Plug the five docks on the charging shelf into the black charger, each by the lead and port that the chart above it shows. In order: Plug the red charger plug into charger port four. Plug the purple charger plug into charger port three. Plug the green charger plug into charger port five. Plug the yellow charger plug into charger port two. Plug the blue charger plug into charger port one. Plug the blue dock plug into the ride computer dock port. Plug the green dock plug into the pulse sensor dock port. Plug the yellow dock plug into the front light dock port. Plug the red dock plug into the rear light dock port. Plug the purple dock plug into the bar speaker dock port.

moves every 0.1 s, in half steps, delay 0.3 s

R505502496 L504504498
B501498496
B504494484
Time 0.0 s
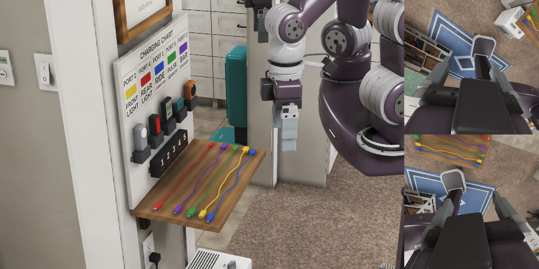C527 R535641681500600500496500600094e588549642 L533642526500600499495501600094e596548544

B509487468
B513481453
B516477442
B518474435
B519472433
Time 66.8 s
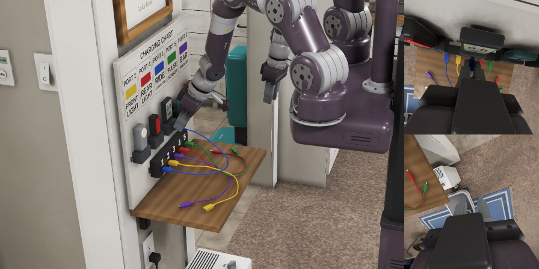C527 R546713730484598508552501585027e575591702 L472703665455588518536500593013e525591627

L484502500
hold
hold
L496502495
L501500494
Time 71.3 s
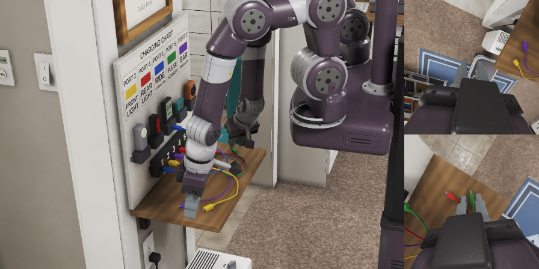C527 R516736696482584551594500534021e544620664 L483713568483598504519499598024e525592570

R507508499
R504506500
hold
R506500501
R507500499500500500479 L510502499
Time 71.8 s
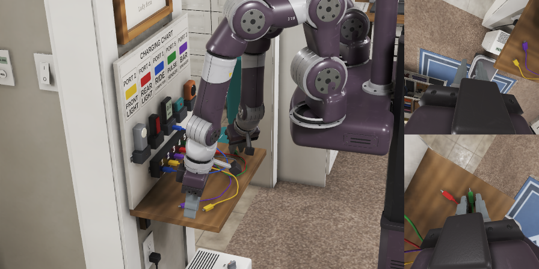C527 R516740696482584551594500534021e544623664 L483713568483598504519499598024e525592570

hold
R506500501
hold
hold
hold
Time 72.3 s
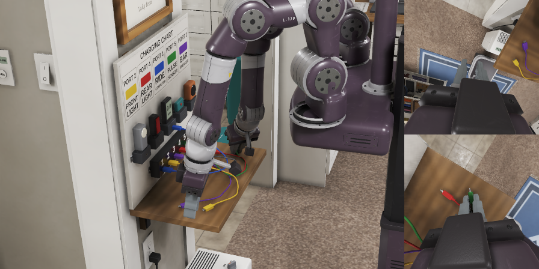C527 R516741696482584550594500534011e544623664 L483713568483598504519499598024e525592570

hold
R503482502500498500500
R501462503500492500500
R497440501500484500500
R495422502500478500500
R494408503501470498500
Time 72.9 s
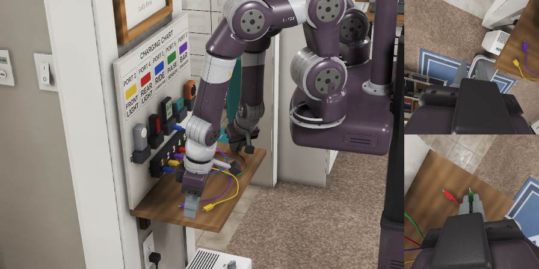C527 R515737696480585549593500537011e545619665 L483713568483598504519499598024e525592570

R493406501503466499500
R487408495502464501500
R481420489500464500500
R472432480501464498500
R461446471501464498500
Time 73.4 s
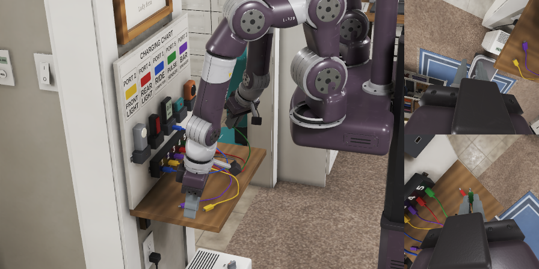C527 R512715695468585543580501559011e553601667 L483713568483598504519499598024e525592570

R450462463500464500500
R443476459500464500500
R438494467500464500500
R440510480500468500500
R453518494499478502500
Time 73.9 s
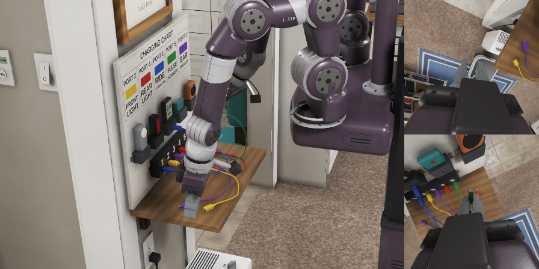C527 R498699687455585528552500585011e559586667 L483713568483598504519499598024e525592570

R471518502499488502500
R491512504499494502500
hold
hold
hold
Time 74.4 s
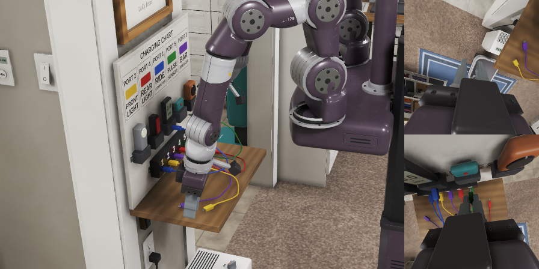C527 R486703685451585519536500593011e554591669 L483713568483598504519499598024e525592570

hold
hold
R500500504
R494500506
R494500506
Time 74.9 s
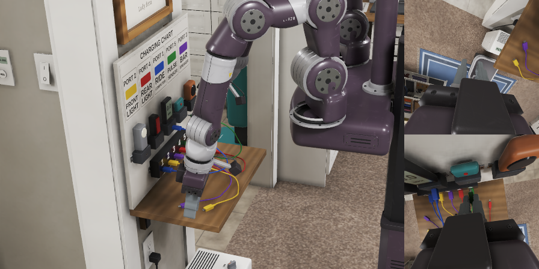C527 R486703685451585519536500593011e554592669 L483713568483598504519499598024e525592570

R497502505
R495500504
R497500505
R494500506
R491500508
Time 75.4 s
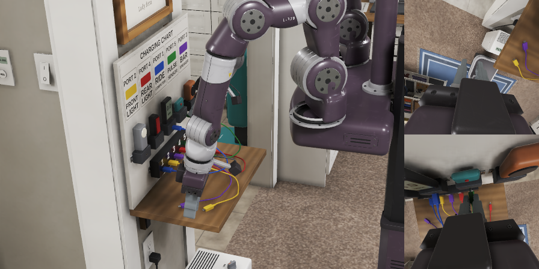C527 R482703686451585519536500593011e551593670 L483713568483598504519499598024e525592570

R485500510
R482502511
R481502512
R485500510
hold
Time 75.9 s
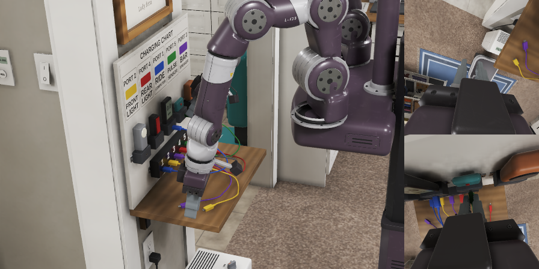C527 R480703687452586518536500593011e548593671 L483713568483598504519499598024e525592570

hold
R493500508
R500500504
R505500503
R509500500
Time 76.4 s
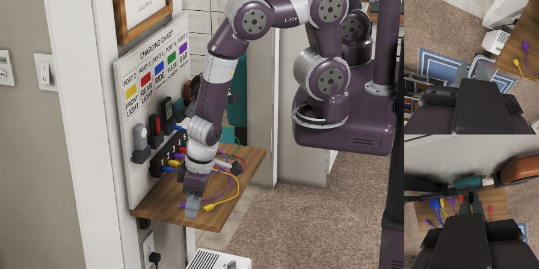C527 R480703687452586518536500593011e548593671 L483713568483598504519499598024e524592570

hold
R509500500
hold
hold
R509500500500500500511
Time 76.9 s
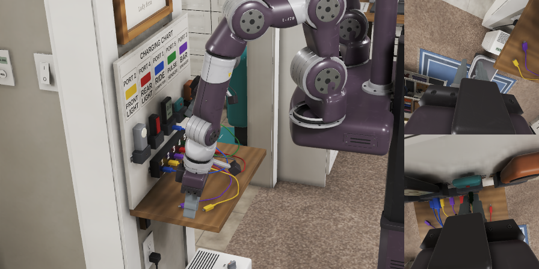C527 R481703687451585519536500593011e550593670 L483713568483598504519499598024e525592570

hold
hold
R509500500
R512494500
R521484496
R537472496498502499500 L510504506500496500500
